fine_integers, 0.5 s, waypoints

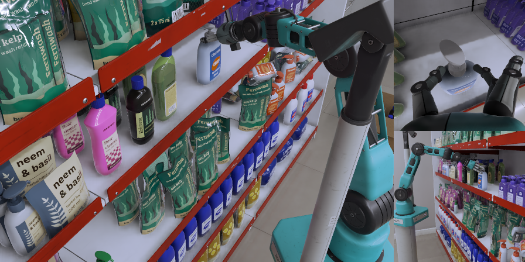R 618 264 557, 78 39 -48, 45 -89 1, 49, tips 0 -33 121, 19 84 110, 0 31 123, -19 83 111. Camera -569 558 1188, 75 -16 -64, -20 -98 0
61824,26388,55665,-24561,-5839,-14530,4945,0,-3323,12138,1935,8429,11028,0,3102,12282,-1934,8296,11138

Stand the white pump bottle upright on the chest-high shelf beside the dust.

54043,22558,56573,-24560,-5840,-14528,6657,0,-4274,12142,1935,8655,10826,0,4128,12285,-1935,8517,10913
